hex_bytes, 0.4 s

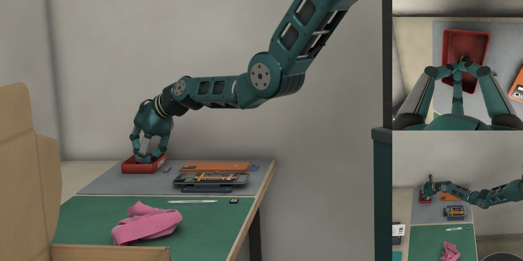R -157 370 1570, -36 89 29, 70 46 -55, 1, tips 0 -7 152, 8 5 153, -8 5 153. Base. Camera 395, -1 19 98, 100 6 0

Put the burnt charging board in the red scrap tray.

8017FD7FB800800800E888007A480C8688348147A2836814800800800
